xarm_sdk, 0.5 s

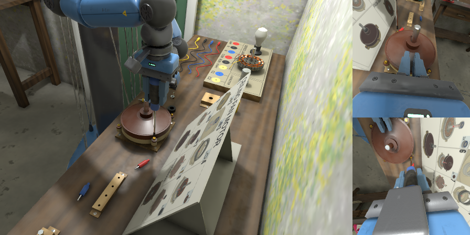R 497 44 1002, 0 0 -100, 69 72 0, 30. L 371 86 883, 62 -61 -49, -70 -72 0, 13. Base. Camera 997 -141 1395, -68 34 -65, 39 92 8
right.set_servo_cartesian([497.4, 44.2, 1002.3, 179.9, 0.1, 136.4])
right.set_gripper_position(273)
left.set_servo_cartesian([371.1, 85.8, 882.9, 179.7, -60.4, -44.0])
left.set_gripper_position(116)
base.move(0.0, 0.0, 0.0)

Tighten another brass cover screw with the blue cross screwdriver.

right.set_servo_cartesian([499.2, 43.6, 988.1, 179.9, 0.0, 134.4])
right.set_gripper_position(0)
left.set_servo_cartesian([370.3, 84.9, 878.8, 179.3, -59.8, -43.9])
base.move(0.0, 0.1, 0.0)
